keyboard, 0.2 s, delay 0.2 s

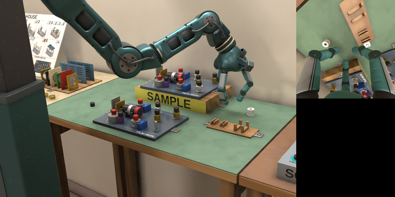R 230 411 1084, 1 100 0, -99 1 13, 39, tips 0 -28 152, 24 14 152, -24 14 152. Base. Camera 480, -2 35 94, 100 6 0

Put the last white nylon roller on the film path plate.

> d21 f8 w4 q3
